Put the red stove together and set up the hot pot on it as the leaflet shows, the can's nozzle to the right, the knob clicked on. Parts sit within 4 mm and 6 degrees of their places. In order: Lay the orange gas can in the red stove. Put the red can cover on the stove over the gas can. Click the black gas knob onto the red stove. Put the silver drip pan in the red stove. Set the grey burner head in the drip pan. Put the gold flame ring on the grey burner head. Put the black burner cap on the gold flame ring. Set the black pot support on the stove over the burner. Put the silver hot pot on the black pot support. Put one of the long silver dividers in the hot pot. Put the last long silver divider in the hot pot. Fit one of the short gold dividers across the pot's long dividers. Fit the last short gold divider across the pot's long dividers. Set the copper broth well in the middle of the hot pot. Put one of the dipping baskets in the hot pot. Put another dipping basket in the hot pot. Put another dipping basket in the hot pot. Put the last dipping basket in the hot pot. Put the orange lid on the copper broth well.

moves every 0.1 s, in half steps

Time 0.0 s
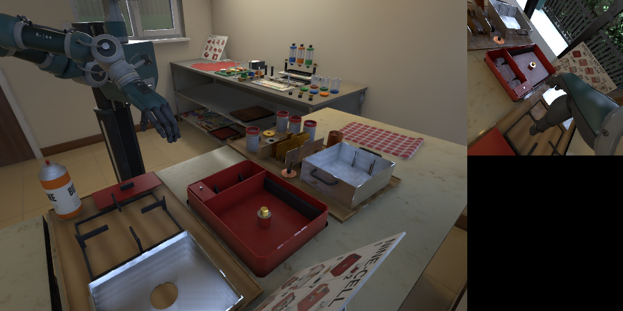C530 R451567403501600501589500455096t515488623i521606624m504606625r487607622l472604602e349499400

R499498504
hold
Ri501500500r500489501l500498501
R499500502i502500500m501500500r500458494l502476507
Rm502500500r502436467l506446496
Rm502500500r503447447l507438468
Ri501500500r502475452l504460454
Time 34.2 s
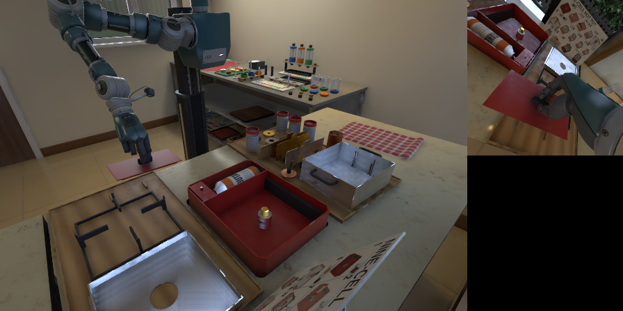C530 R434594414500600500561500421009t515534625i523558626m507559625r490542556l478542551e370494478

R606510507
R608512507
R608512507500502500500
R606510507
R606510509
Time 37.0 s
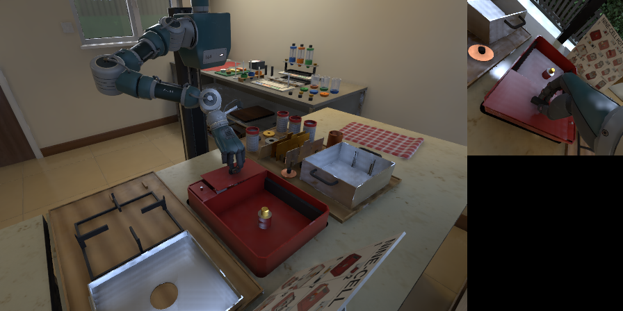C530 R502607417500600500559500419009t515534625i523558626m507559625r490542556l478542551e407538446

R499522504
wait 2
R499506504t503517494i499491497r500501500
hold
R499504504
R499498502
R499492504
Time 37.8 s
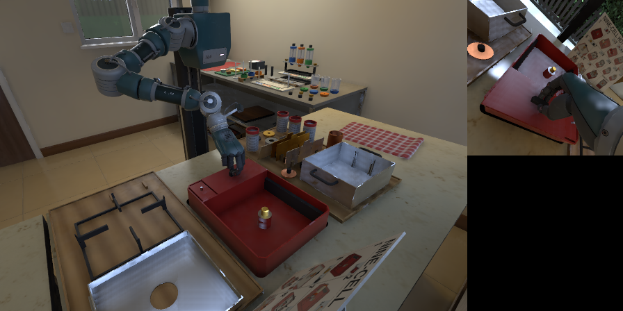C530 R502608417500600500559500419009t516534625i524558626m507559625r490543556l478542551e407539446

R499498504
R499506502
hold
hold
R499498504500500500500
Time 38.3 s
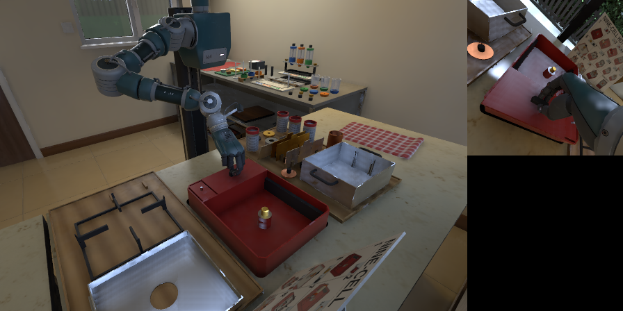C530 R502609417500600500559500419009t516534625i524558626m507559625r490543556l478542551e407539446

R499494504501500498500
R499498502
R499504502
R501506504
hold
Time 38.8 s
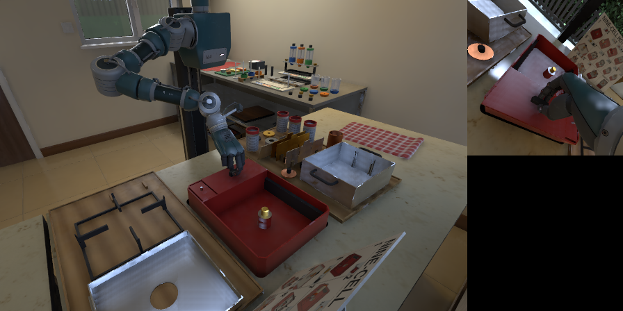C530 R502609417501600500559499419009t516534625i524558626m507559625r490543556l478542551e406539446

hold
R499498504
R499494504
R499500502501500498500
R500504500
R499504504
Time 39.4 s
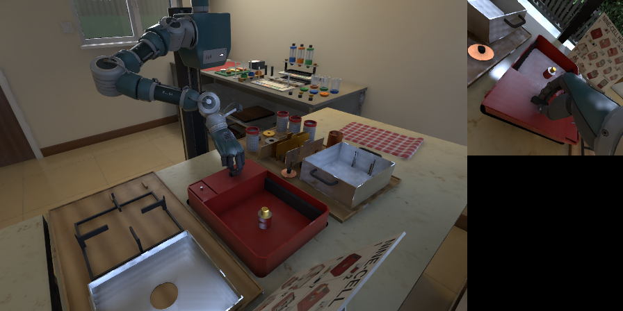C530 R502609417502600500559499419009t516534625i524558626m507559625r490543556l478542551e406539446

R500504506
hold
R499504504
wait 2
R499498504
R499494504500500500500
R499498502
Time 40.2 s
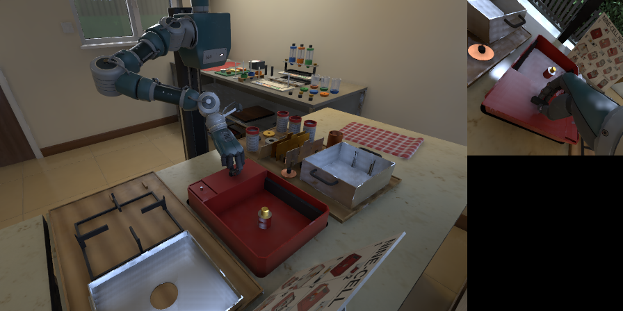C530 R502608417502600501559499419009t516534625i524558626m507559625r490543556l478542551e406539447

R499506502
R502506501
R504504501
R503504505
R502504509
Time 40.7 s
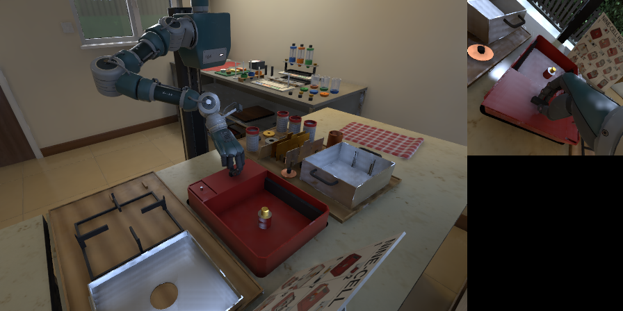C530 R502609417502600500559499419009t515534625i524557626m507558625r490543556l478542551e406539447

R498504508
R495504505
R497504503
R499504504
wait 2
R499498502
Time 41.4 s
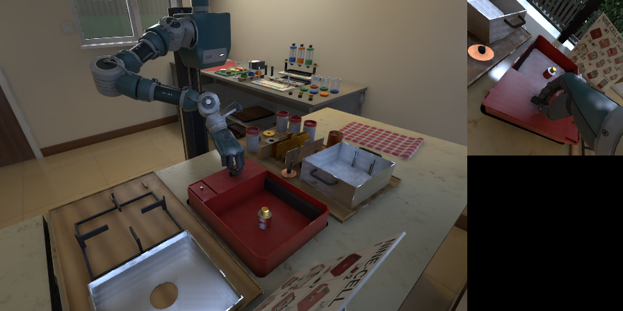C530 R502609417502600500559499419009t516534625i524558626m507559625r490543556l478542551e406539447

R498494499
R497498497
R498504499
R499506502
hold
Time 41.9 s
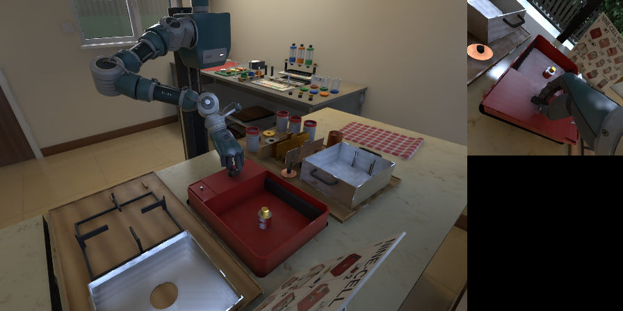C530 R501609417502600500559499419009t516534625i524558626m507559625r490543556l478542551e405539447

hold
R499502502t502509497i499496498m499497499
R499498502t500501500i500500501m500500501
Rt500499500i500501500m500501500
R503496505
R512486510498494499500t500500499i500501499m500501499
R525474515498486499500t500499500i500502500m500502500
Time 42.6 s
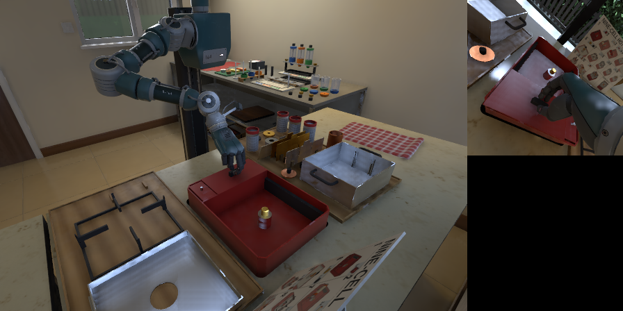C530 R503607418502600500561499421013t516532625i524559626m507560625r490543556l478542551e406539447

R541476524498474501500t500493499i500509499m500508500r500499502l500499502
R556484530496466501500t500488499i499514499m500513500r500497504l501498503e530500488
R564490532496462501500t500487500i499515499m500514500r500498506l501497504
R564488532496462501500m500509500r500499505l501499505
R561488534496460501500t499496500i500504500r500500503
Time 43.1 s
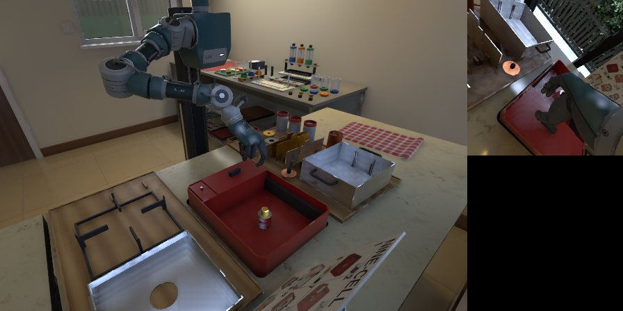C530 R518603425501600497583497445042t516519624i524576625m507575625r490541562l479539556e414539443

R561488534496460501500r500500502l500500503
R564490532496462501500r500500502
R564490532496462501500r500500502l500500502
R562488532496462501500r500500502
R561488534496462501500
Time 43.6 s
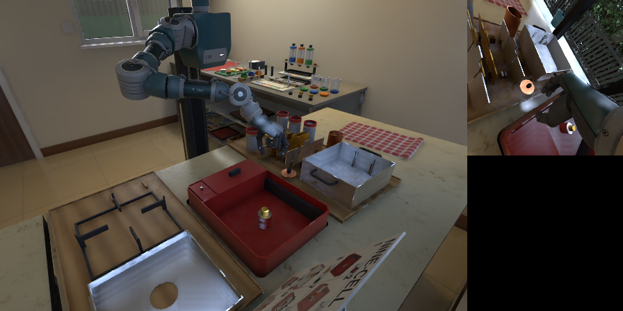C530 R535600433502600493597496478042t515518624i524576625m507576625r490540565l478539559e427540441

R561490534498462501500e557492491
R561490534498462501500
R564488532496462501500
R563490534496462501500
R561492534496460501500
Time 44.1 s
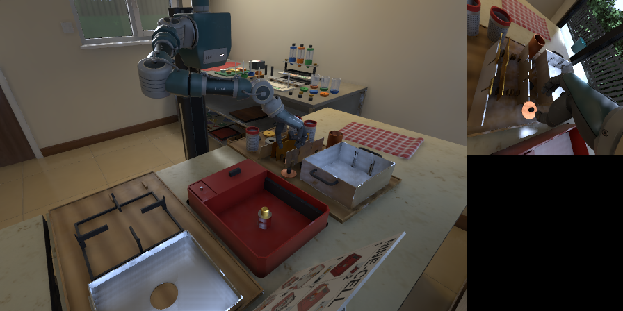C530 R552598441503600491599498514042t515518624i524576625m507576625r490540566l478539559e444539439

R562492532496460501500
R562496532496462501500
R558500529496464501500
R547510524496470501500
R533518515496480501500
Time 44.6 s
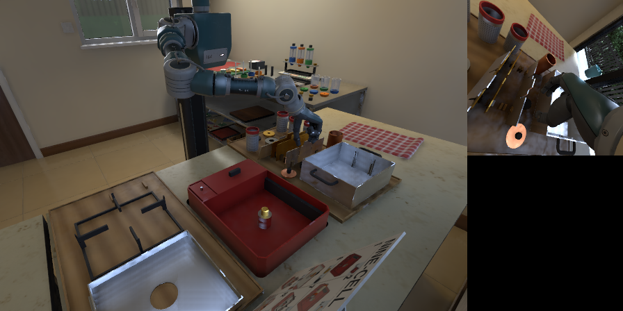C530 R567599448505599489590500544042t515518624i524576625m507576625r490540566l478539559e461540442

R516514509498490499500
hold
hold
hold
R507512491
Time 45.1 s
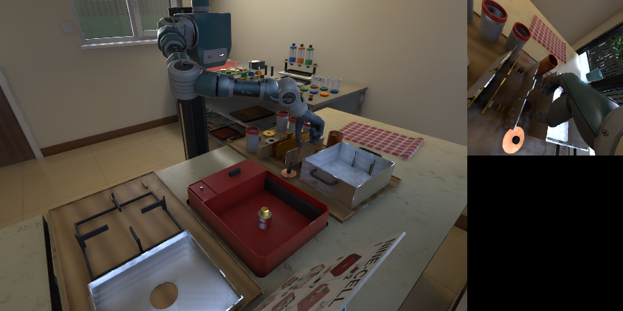C530 R568600448506599489589500546042t515518624i524576625m507576625r490540566l478539559e464542444

R516526481
R519528478
R516520481
R511510484
R510504486
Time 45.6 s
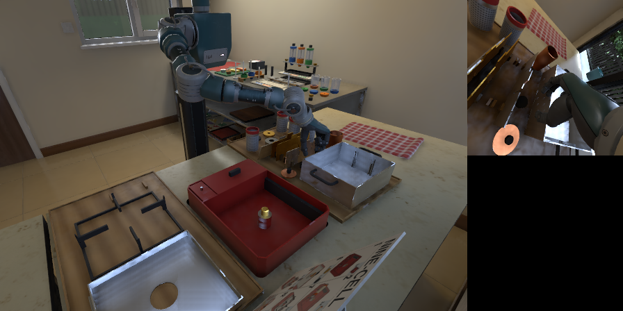C530 R572605442506599489589500546042t515518624i524576625m507576625r490540566l478539559e469545447

R510500488
R510500488
R507500490
Rm498502501
hold
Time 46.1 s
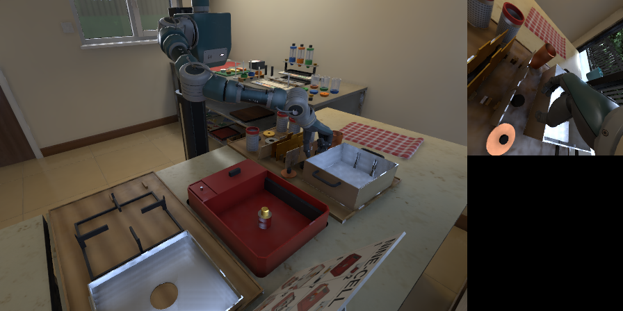C530 R574606440507599489588499547042t515518624i524576625m507575625r490540566l478539559e472545448

hold
hold
Rm499501500
R495500509499502502500e499490496
R484504529499508502500e480492488
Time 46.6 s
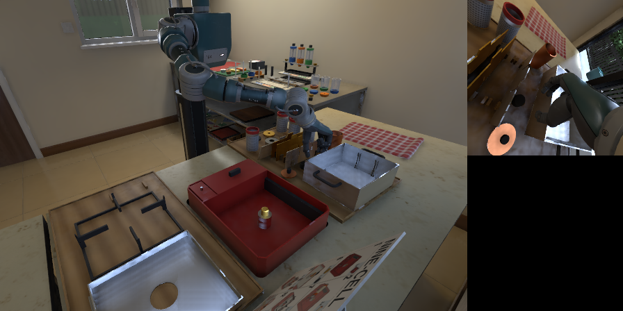C530 R574606441506599489589500546043t515518624i524576625m506576625r490540566l478539559e471544447

R476512543500512500500
R475530545500512500500m501499500
R483544533500508500500
R494554515500504500500
R499554502
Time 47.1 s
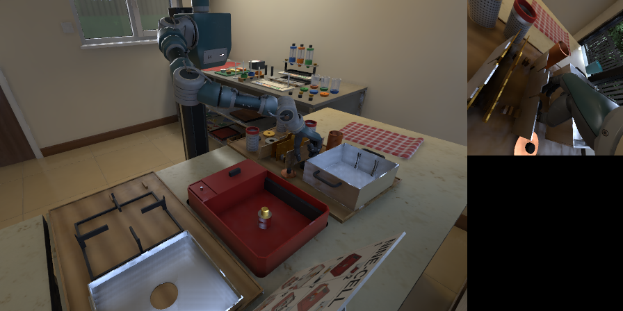C530 R569616448505599488592500538042t515518624i524576625m506576625r490540566l478539559e466548447

R501542498
R500526500
R500512500
hold
hold
Rt500504500i500496500m500496500
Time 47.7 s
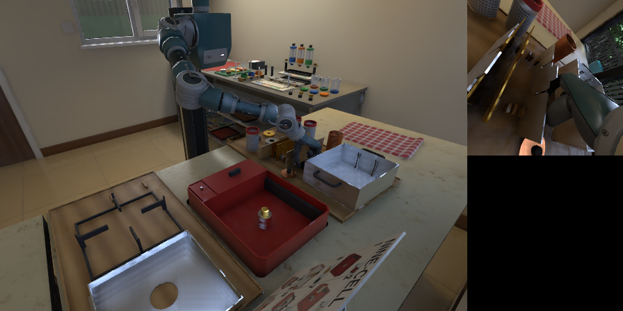C530 R569622447505599488592500539042t515518624i524576625m506576625r490540566l478539559e467551449

Rm500495500
Ri500496500m500495500
Rt500504500i500496500m500495500
Ri500496500m500495500
Rt500503500i500496500m500495500
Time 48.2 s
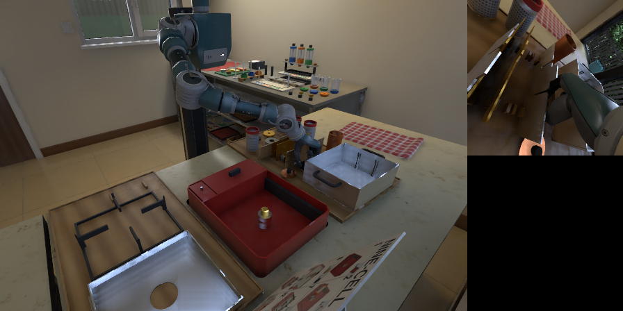C530 R569621447505599488592500539030t515523624i524569625m506568625r490540566l478539559e467551449

Rt500503500i500496500m500495500
Rt500499500i500496500m500499500
Ri500495500
Rt500502500i499500500m500498499
Rt501508499i500499500m500496499r500500499l501500499
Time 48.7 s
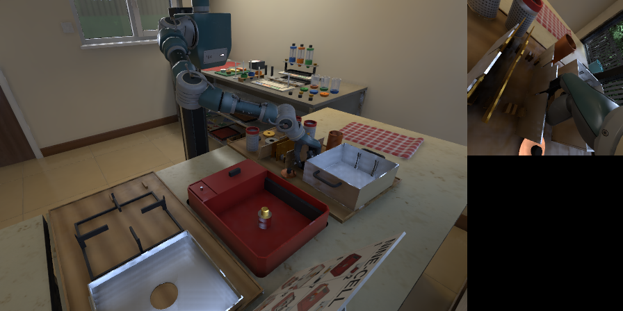C530 R570621447505599488592500539028t515522624i524565626m506566625r490540566l478539559e467551449

Rt501509499r500500497l501500497
Rt501509498i500497499m500496499
Rr500500497
Rm500495498r500500497l500500498
Rl500500498
Ri499496499r500500497l500500498
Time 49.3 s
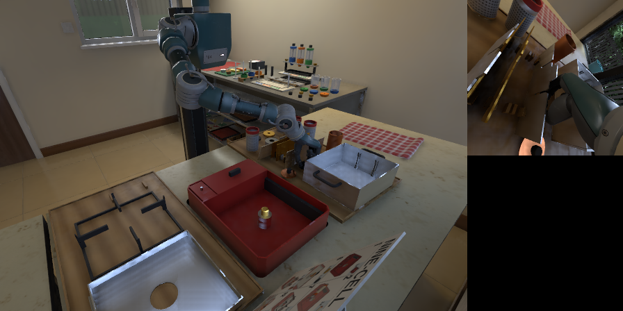C530 R569621447505599488592500539026t515525624i524566625m507565625r490540561l479540555e467551449

R499494504t500509498r500500497l501501498
R499482504l501501498
R498466506r500501498l500501498
R497450510r500501498l500500498e492472485
R495432509l500501498e489462480
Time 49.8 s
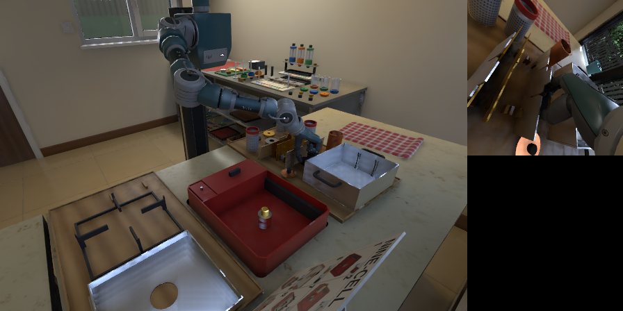C530 R569615448505599488592500539026t515525624i523566625m507565625r490541558l479541552e466548447

R492412508t500510498m499495498r499501499e484456477
R477410502l500501499
R450424486t500511498i500495499m499494498r499501499
R426446469m500494498r500502499
R412468457
